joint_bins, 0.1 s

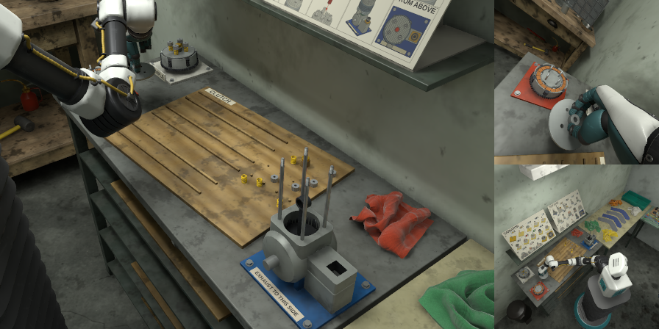R joints 18 34 94 42 -73 -11, 529 -394 128, 4 0 -100, 97 24 4, 13, tips 15 32 124, 24 59 125, 7 61 125, -10 43 56, -22 41 51. Torso joints 449. Base. Camera -762 -512 759, 78 -12 -61, -15 -99 0

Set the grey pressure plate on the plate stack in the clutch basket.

127 129 128 130 129 128 0 128 128 128 128 128 128 128 128 128 128 128 128 128 128 128 128 133 133 136
